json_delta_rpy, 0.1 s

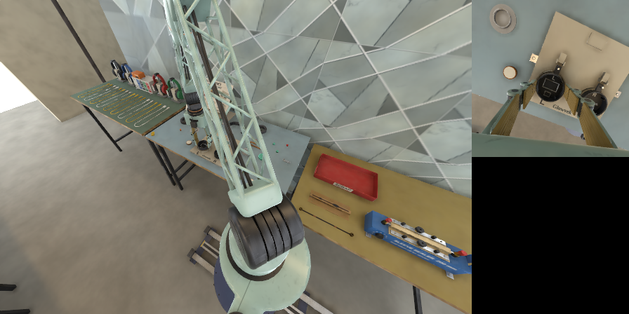R 608 -403 58, 0 0 -100, -97 -25 0, 77. Base. Camera 21 143 792, 34 -56 -75, -86 -52 0

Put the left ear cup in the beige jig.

{"arm": {"position": {"x": 0.1, "y": -0.1, "z": -3.0}, "grip": 0.43}}
